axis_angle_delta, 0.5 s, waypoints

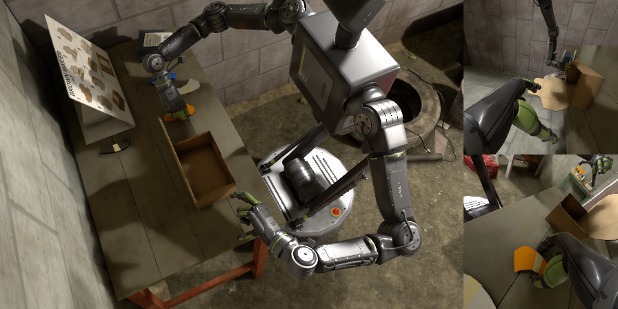R 469 -270 814, 0 0 -100, -18 98 0, 53, tips 15 12 125, 23 80 125, 7 80 125, -10 40 66, -21 39 59. L 468 254 990, 62 -55 -56, 27 82 -50, 96, tips 15 12 123, 24 -106 124, 6 -106 125, -10 -40 67, -22 -39 60. Base. Camera 613 589 1995, -18 -45 -87, -91 41 -2

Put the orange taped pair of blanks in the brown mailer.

right position: -0.1 -0.1 -0.1; rotation: -0.87 0.44 0.22 0.2; gripper: 2.8; thumb: 0.0 0.7 0.0; index: 0.0 -0.7 0.0; middle: 0.0 -0.9 0.0; ring: 0.0 0.0 0.0; little: 0.0 0.0 0.0
left position: 0.0 0.0 0.0; rotation: 0.84 -0.37 -0.39 0.5; thumb: 0.0 0.0 0.0; index: 0.0 0.1 0.0; middle: 0.0 0.0 0.0; ring: 0.0 0.0 0.0; little: 0.0 0.0 0.1
base: 0.0 0.1 0.0
